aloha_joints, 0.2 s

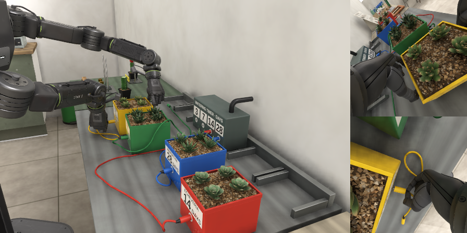R joints 62 3 -93 77 76 -58 156, 424 179 852, -14 86 -49, 1 -49 -87, 0, tips 13 31 90, 16 44 91, 6 38 52, -8 36 47, -18 35 43. L joints 70 44 -82 62 108 -60 -52, 591 265 903, -13 5 -99, -48 87 11, 45, tips 12 0 101, 13 -78 102, 5 -36 63, -8 -34 55, -18 -33 50. Torso joints 776. Base. Camera 837 -772 1300, -13 91 -38, 99 14 1
[1.218, 0.770, -1.436, 1.074, 1.885, -1.043, -0.906, 0.55, 0.012, 0.000, 0.101, 0.013, -0.078, 0.102, 0.005, -0.036, 0.063, -0.008, -0.034, 0.055, -0.018, -0.033, 0.050, 1.085, 0.055, -1.629, 1.339, 1.331, -1.020, 2.719, 0.00, 0.013, 0.031, 0.090, 0.016, 0.044, 0.091, 0.006, 0.038, 0.052, -0.008, 0.036, 0.047, -0.018, 0.035, 0.043, 0.776, 0.000, 0.000, 0.000]

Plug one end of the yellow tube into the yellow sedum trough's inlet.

[1.217, 0.769, -1.435, 1.070, 1.886, -1.044, -0.909, 0.55, 0.013, 0.000, 0.101, 0.013, -0.078, 0.102, 0.005, -0.037, 0.062, -0.008, -0.034, 0.055, -0.017, -0.033, 0.050, 1.075, 0.089, -1.647, 1.398, 1.238, -0.938, 2.692, 0.00, 0.019, 0.057, 0.069, 0.022, 0.020, 0.069, 0.006, 0.038, 0.052, -0.009, 0.036, 0.048, -0.018, 0.034, 0.044, 0.776, 0.000, 0.000, 0.000]
